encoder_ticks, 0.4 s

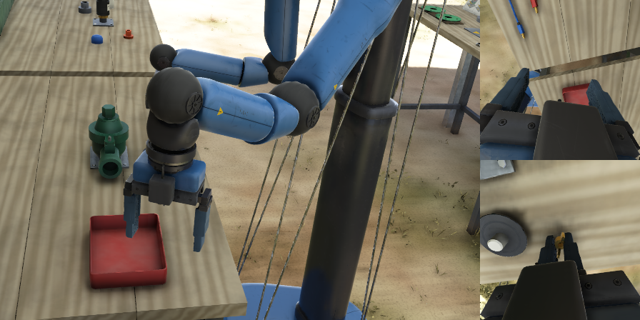R joints 22 -13 111 0 -98 -7, 336 -316 30, 0 0 -100, -25 -97 0, 16. L joints 24 47 69 0 -114 28, 627 458 270, 3 1 -100, 78 -62 1, 94. Torso joints 803. Camera 910 1146 810, -44 -76 -48, -89 45 9
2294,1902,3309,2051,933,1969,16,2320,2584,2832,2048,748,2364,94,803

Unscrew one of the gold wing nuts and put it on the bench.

2300,1897,3285,2049,963,1962,36,2319,2583,2833,2048,748,2364,94,803
